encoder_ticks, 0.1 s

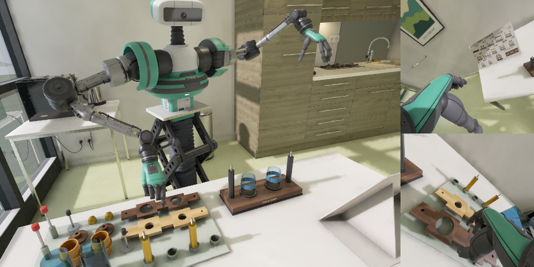R joints -14 81 -29 129 7 -56 93, 333 -326 797, -1 0 -100, 94 -34 -1, 34, tips 14 13 124, 15 81 126, 6 43 74, -10 40 66, -22 39 60. L joints 88 98 -56 103 93 -81 6, 410 489 1205, 0 0 -100, -100 1 0, 96, tips 15 12 123, 21 -106 124, 4 -106 125, -13 -107 122, -28 -104 102. Torso joints 306. Base. Camera 952 -597 1309, -74 55 -38, 62 79 -5
1886,2973,1719,3517,2131,1409,3104,34,14,13,124,15,81,126,6,43,74,-10,40,66,-22,39,60,3051,3157,1412,3219,3111,1125,2120,96,15,12,123,21,-106,124,4,-106,125,-13,-107,122,-28,-104,102,306,0,0,2048

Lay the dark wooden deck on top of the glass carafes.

1888,2953,1713,3503,2120,1412,3094,32,15,14,124,15,80,126,6,44,73,-10,40,65,-21,39,59,3051,3157,1412,3219,3111,1125,2120,96,15,12,123,21,-106,124,4,-106,125,-13,-107,122,-28,-104,102,306,0,0,2048
